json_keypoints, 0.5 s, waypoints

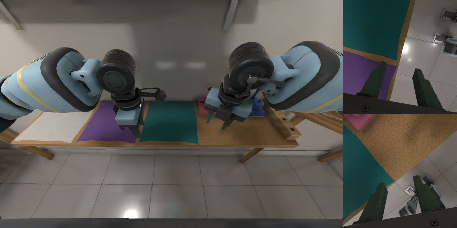R 466 -155 120, 7 -1 -100, -49 -87 -3, 44. L 452 111 107, 0 0 -100, -100 0 0, 44. Base. Head 0 49. Camera 227 0 437, 66 0 -75, 0 -100 0
{"right": {"points": [457.3, -154.0, 239.7, 481.4, -127.7, 120.8, 450.0, -183.0, 119.2]}, "left": {"points": [452.0, 111.1, 227.1, 419.7, 111.2, 107.1, 484.0, 111.0, 107.1]}, "base": [0.0, 0.0, 0.000], "head": [0.001, 0.849]}

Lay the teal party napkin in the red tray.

{"right": {"points": [514.4, -114.6, 220.0, 545.6, -101.3, 100.6, 487.8, -128.1, 99.5]}, "left": {"points": [539.1, 111.5, 203.3, 507.2, 111.6, 83.2, 571.5, 111.4, 83.3]}, "base": [-0.1, 0.1, 0.000], "head": [0.002, 0.848]}
